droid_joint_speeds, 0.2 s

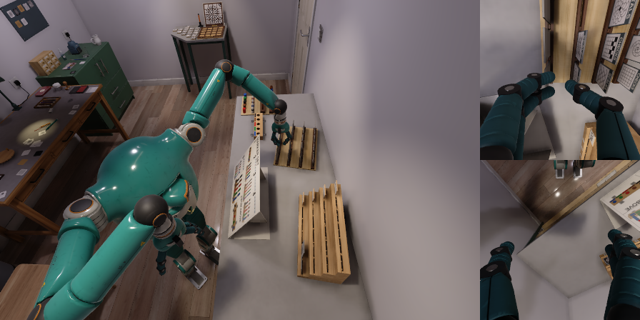R joints 104 57 -51 112 115 -110 -5, 352 -119 366, 0 0 -100, 0 100 0, 126, tips 0 -75 146, 12 74 147, -12 74 147. L joints 47 125 -76 104 -63 49 10, 257 626 132, 9 4 -100, 91 40 9, 13, tips 0 16 145, 12 -15 147, -12 -15 146. Torso joints 478. Base. Camera 686 -172 1041, -45 48 -76, 79 61 -8

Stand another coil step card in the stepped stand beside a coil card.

[0.01, 0.00, 0.00, 0.00, 0.00, 0.00, 0.00, 0.00, 0.000, 0.000, 0.000, 0.000, 0.000, 0.000, 0.000, 0.000, 0.000, 0.26, 0.12, -0.76, -0.08, 0.21, -0.37, -0.57, 0.89, 0.000, 0.000, 0.000, 0.000, 0.000, 0.000, 0.000, 0.000, 0.000, -0.002, 0.000, 0.000, 0.00]
